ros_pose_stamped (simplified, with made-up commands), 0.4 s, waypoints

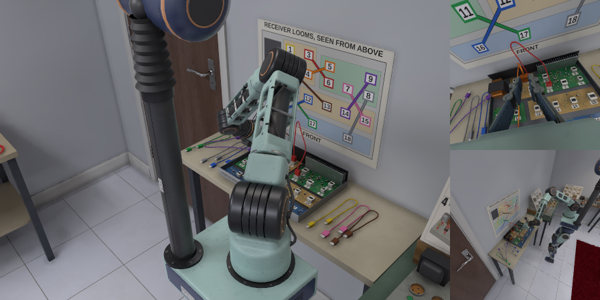R 543 432 160, 79 0 -62, 0 -100 0, 18. Base. Camera -426 -471 991, 53 65 -55, 75 -66 -6
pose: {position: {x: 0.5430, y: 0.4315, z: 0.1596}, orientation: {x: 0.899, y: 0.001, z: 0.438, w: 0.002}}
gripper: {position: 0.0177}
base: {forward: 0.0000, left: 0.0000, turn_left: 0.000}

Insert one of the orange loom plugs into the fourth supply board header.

pose: {position: {x: 0.5634, y: 0.4284, z: 0.0944}, orientation: {x: 0.879, y: 0.004, z: 0.478, w: 0.000}}
gripper: {position: 0.0000}
base: {forward: 0.0000, left: 0.0002, turn_left: 0.000}
